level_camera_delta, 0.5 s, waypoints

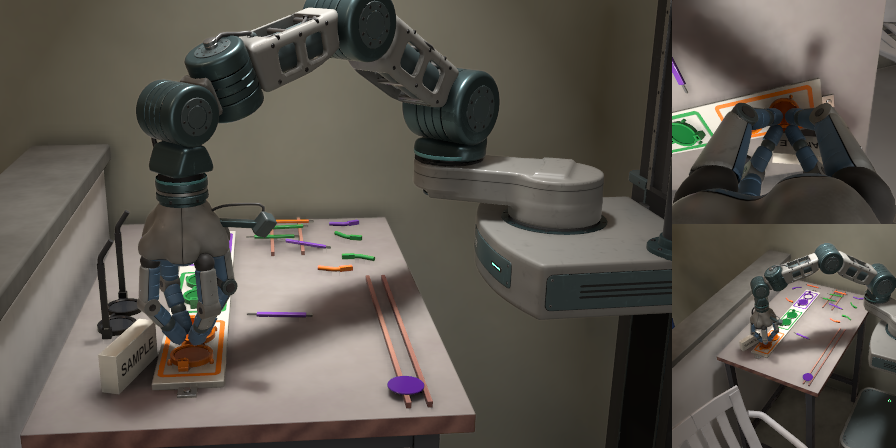R -178 443 970, 0 100 0, -80 0 -59, 13, tips 0 -16 157, 16 0 158, 0 16 158, -16 0 158. Base. Camera 494, 0 31 95, 100 0 0

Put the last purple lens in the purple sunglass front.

R685492450500502500524t500488500i512500500m500512500r488500500 B500500500
